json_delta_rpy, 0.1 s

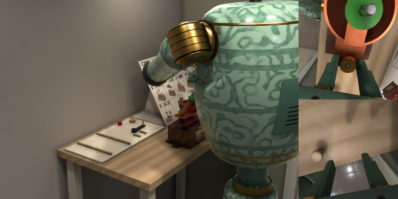R 464 -334 112, 1 0 -100, 31 -95 1, 46. L 397 -94 136, 0 0 -100, 94 34 0, 31. Base. Camera -888 939 697, 81 -49 -32, -52 -85 0

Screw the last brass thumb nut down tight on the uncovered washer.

{"left": {"rotation": {"roll": 0.0, "pitch": 0.0, "yaw": -0.2}, "grip": 0.00}}
